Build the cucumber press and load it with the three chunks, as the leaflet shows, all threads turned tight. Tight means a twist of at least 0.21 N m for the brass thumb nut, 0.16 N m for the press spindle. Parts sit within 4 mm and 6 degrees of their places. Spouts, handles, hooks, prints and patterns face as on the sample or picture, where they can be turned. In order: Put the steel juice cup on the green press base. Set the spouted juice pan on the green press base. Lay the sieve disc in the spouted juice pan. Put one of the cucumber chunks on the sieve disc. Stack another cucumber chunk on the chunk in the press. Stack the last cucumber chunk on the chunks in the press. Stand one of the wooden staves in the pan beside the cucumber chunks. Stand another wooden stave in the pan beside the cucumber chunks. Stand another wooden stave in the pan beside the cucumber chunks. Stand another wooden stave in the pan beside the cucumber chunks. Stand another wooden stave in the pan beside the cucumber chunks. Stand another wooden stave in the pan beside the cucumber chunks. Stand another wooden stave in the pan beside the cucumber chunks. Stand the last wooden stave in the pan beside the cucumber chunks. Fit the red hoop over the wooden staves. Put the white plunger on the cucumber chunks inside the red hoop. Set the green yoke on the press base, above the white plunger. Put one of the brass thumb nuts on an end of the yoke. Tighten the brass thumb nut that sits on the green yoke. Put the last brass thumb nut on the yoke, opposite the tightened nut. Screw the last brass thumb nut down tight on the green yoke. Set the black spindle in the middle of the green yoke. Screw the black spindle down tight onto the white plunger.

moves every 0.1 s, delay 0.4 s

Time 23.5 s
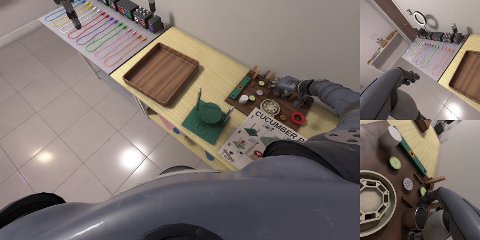C566 R640675369524594524430499571056t515511624i524582625m506583625r490540566l479539559e618583287 L432556348500600500545500411096t515512623i521394624m504394625r487393622l472396602e383536280 E488566

Rt500504500i500495500m500495500
Rt500504500i500495500m500495500
Ri500495500m500495500
Rt499500500i500499500m500499500
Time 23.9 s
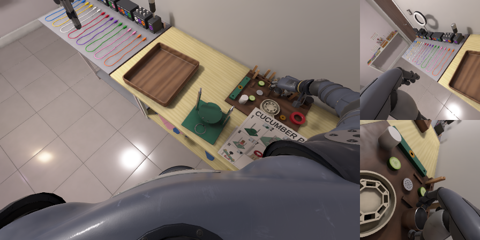C566 R639675369524594524430499571047t515516624i524578625m506578625r490540566l479539559e618583286 L432556348500600500545500411096t515512623i521394624m504394625r487393622l472396602e383536280 E488566

Rt500506499i500498499m500498499r500500499l500500499
Rt501512498i499496499m500496498r500500497l500500497
Rt501515497i499494499m500494498
Rr500500497l501500497
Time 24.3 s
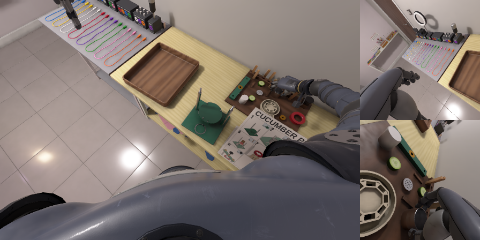C566 R639675369524594524430499571042t515517625i524574626m506575626r490540566l479539559e618583286 L433556348500600500545500411096t515512623i521394624m504394625r487393622l472396602e383536280 E488566

Rt501514498i500492499m500492499r500500497
Rr500500497l501501498
Rm500492498r500500497l500500498
Ri499493499r500500497l500500498
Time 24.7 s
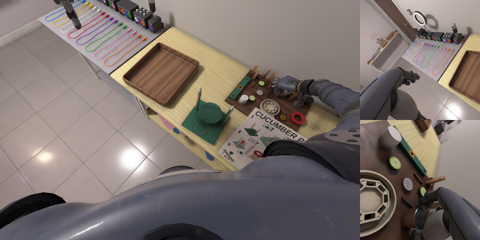C566 R639675369524594524430499571040t515519624i523574625m506575625r490540563l479540557e618583286 L432556348500600500545500411096t515512623i521394624m504394625r487393622l472396602e383536280 E488566

hold
R500493499t501515497i499494499r500501498l500501498
R500484499e512489490
R499471499e519480484
R494459500r500501499l500501499e523471482
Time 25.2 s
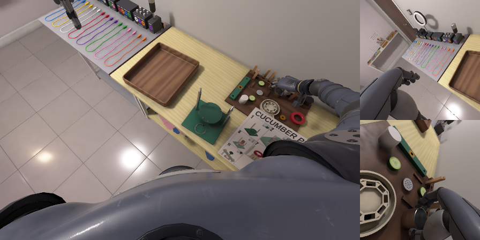C566 R639675369524594524430499571040t516518624i524573625m506574625r490540559l479540554e618583286 L432556348500600500545500411096t515512623i521394624m504394625r487393622l472396602e383536280 E488566

R484454500e523462482
R471459498
R457473496499500500500r499501499
R448485496 L499500500
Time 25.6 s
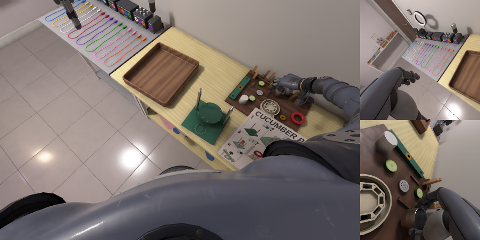C566 R639669369524594524430500571040t516519624i524573625m506574625r490540558l478541552e622578282 L432556348500600500545500411096t515512623i521394624m504394625r487393622l472396602e383536280 E488566

R447494497
R452498497
R455500497
R456500497
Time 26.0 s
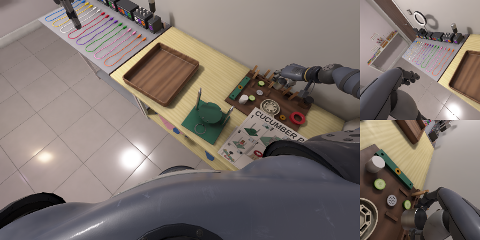C566 R628653369525594524430500571040t516519624i524573625m506574625r490541557l478542551e630563277 L432556348500600500545500411096t515512623i521394624m504394625r487393622l472396602e383536280 E488566

R457500497
R453500496
R447500496
R444499495
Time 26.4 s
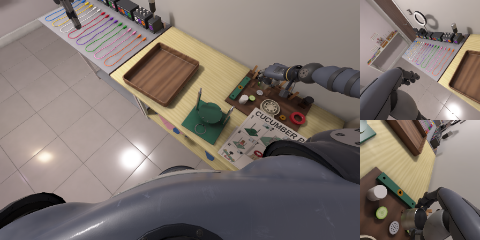C566 R605652367524594524430500571040t516519624i524573625m506574625r490542556l478542551e630560278 L432556348500600500545500411096t515512623i521394624m504394625r487393622l472396602e383536280 E488566

R444499493
R446499487
R448500479500499500500
R452500470e492516503
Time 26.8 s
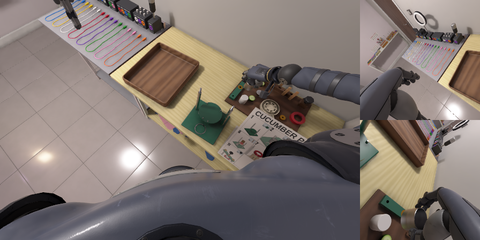C566 R584652366524594524430500571040t516519624i524573625m506574625r490542556l478542551e627566281 L432556348500600500545500411096t515512623i521394624m504394625r487393622l472396602e383536280 E488566

R457499462e494514500
R462500457e495514497
R465500455
R466500454
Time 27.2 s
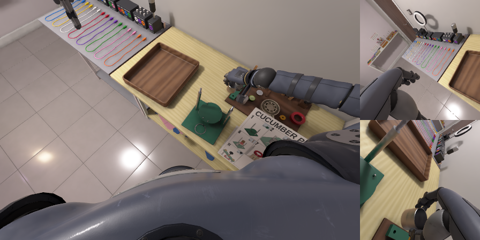C566 R564651360524594524430500571040t516519624i524573625m506574625r490542556l478542551e624573283 L432556348500600500545500411096t515512623i521394624m504394625r487393622l472396602e383536280 E488566

R466500454
R467500456
R469500458
R475500465
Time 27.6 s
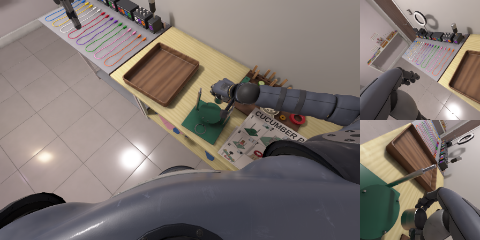C566 R545651341524594524429500571040t516519624i524573625m506574625r490542556l478542551e621582282 L432556348500600500545500411096t515512623i521394624m504394625r487393622l472396602e383536280 E488566

R482501475
R489511484
R493523490
R496534495e492512494
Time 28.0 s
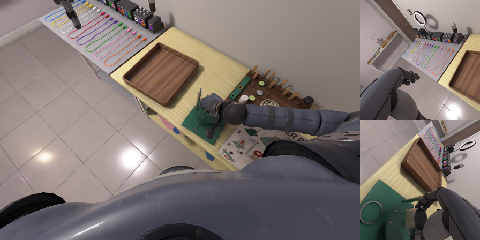C566 R532651322524594524429500571040t516519624i524573625m506574625r490542556l478542551e616592279 L432556348500600500545500411096t515512623i521394624m504394625r487393622l472396602e383536280 E488566

R498540498e492512494
R499536498e493511494
R500526499e495508496
R500513500
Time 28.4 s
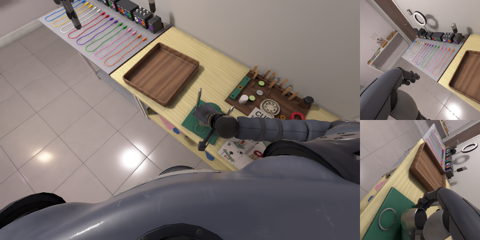C566 R527658316524594524429500571040t516519624i524573625m506574625r490542556l478542551e612598277 L432556348500600500545500411096t515512623i521394624m504394625r487393622l472396602e383536280 E488566

hold
R500500500
hold
hold
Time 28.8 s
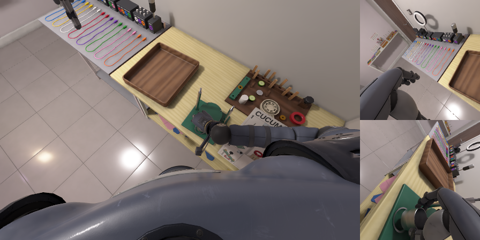C566 R527670316524594524429500571040t516519624i524573625m506574625r490542556l478542551e609601275 L432556348500600500545500411096t515512623i521394624m504394625r487393622l472396602e383536280 E488566

R500500500
R500502499
R499504499
R499505499
R500505500
R500506500t501513498m500494498r500501500
R500504500t500506499i500497499m500497499
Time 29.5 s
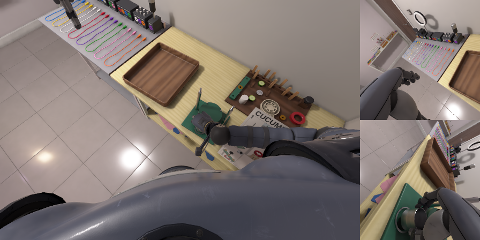C566 R527672316524594524429500571040t516519624i524573625m506574625r490542556l478542551e609602275 L432556348500600500545500411096t515512623i521394624m504394625r487393622l472396602e383536280 E488566

Rt500499500i500501500m500501500r500499500
Rt500498500i500502500m500502500r500499500
Rt500497500i500503500m500503500
Rt500497500i500504500m500504500
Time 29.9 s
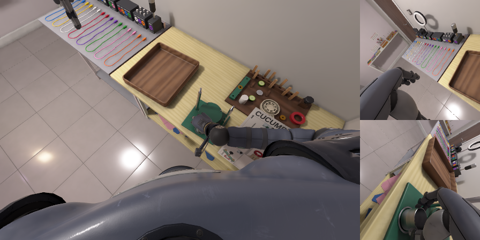C566 R527675316524594524429500571040t516519624i524573625m506574625r490542556l478542551e608603274 L432556348500600500545500411096t515512623i521394624m504394625r487393622l472396602e383536280 E488566

Rt500493500i500509500m500508500r500499502l500499501
Rr500499506l500499503
Rl500499503
Rl501498506
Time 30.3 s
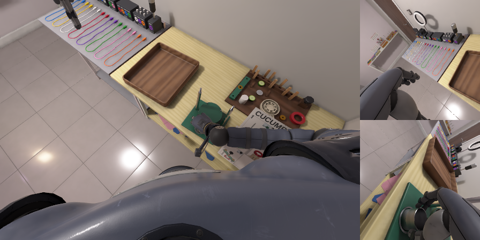C566 R527675316524594524429500571046t516516624i524576625m506577625r490541556l478542551e608603274 L432556348500600500545500411096t515512623i521394624m504394625r487393622l472396602e383536280 E488566

Rr500500502
Rt499500500r500500502l501499504
Rr500500502
Rr500500502
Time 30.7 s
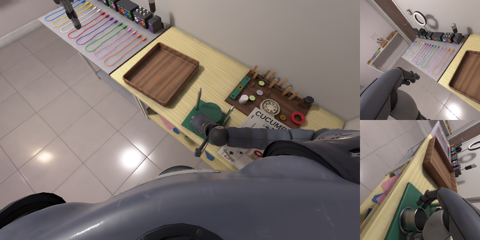C566 R527675316524594524429500571060t516509624i524584625m507584625r490540562l478540554e608603274 L432556348500600500545500411096t515512623i521394624m504394625r487393622l472396602e383536280 E488566

Rr500500502
hold
Re500496508
Re499490519
Re498487526
Re497487527
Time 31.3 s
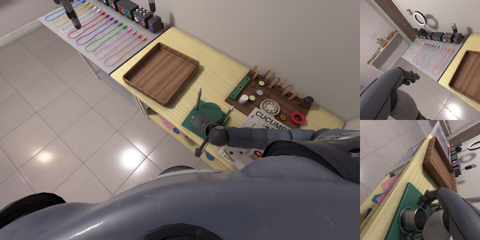C566 R527675316524594524429500571060t515509624i524584625m507584625r490540566l479539559e608603274 L432556348500600500545500411096t515512623i521394624m504394625r487393622l472396602e383536280 E488566

R500501500500500500500e496487527
Re494486526
Re493486526
Re491486526
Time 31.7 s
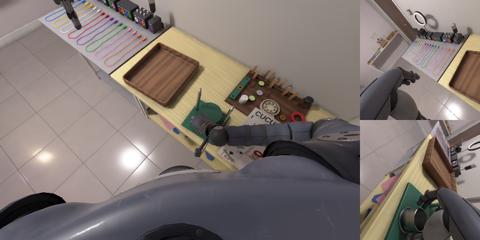C566 R527675316524594524429500571060t515509624i524584625m507584625r490540566l479539559e608598284 L432556348500600500545500411096t515512623i521394624m504394625r487393622l472396602e383536280 E488566

Re490485526
Re488485525
Re486485525
Re484485525
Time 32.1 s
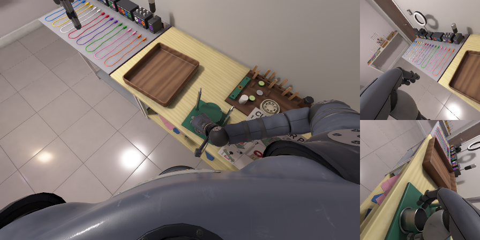C566 R527675316524594524429500571060t515509624i524584625m507584625r490540566l479539559e605593295 L432556348500600500545500411096t515512623i521394624m504394625r487393622l472396602e383536280 E488566

Re484486523
hold
hold
hold
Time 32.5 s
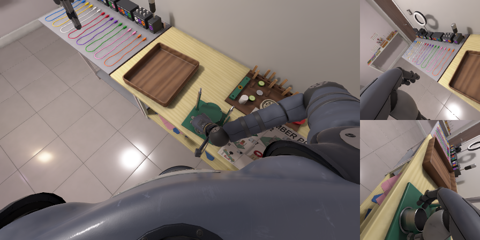C566 R527675316524594524429500570060t515509624i524584625m507584625r490540566l479539559e601588302 L432556348500600500545500411096t515512623i521394624m504394625r487393622l472396602e383536280 E488566

R500493500
R500485500t500496500i500504500m500504500
R500476500t500488500i500512500m500513500e506486504
R500468500t500480499i499517500m500520500e508482504
